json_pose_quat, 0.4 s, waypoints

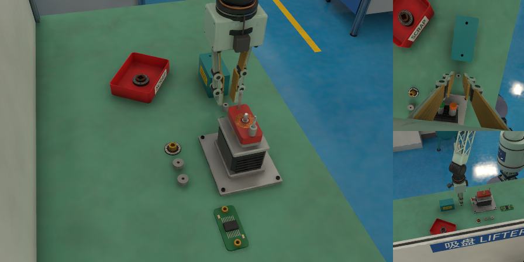R 715 346 61, -1 0 -100, -25 -97 0, 29. Base. Camera 102 818 732, 58 -36 -73, -50 -87 3
{"arm": {"position": [0.715, 0.346, 0.061], "rotation": [0.002, 0.992, -0.126, -0.005], "gripper": 0.029}, "base": [0.000, 0.000, 0.000]}

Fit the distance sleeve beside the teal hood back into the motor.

{"arm": {"position": [0.715, 0.345, 0.024], "rotation": [0.001, 0.992, -0.127, 0.000]}}
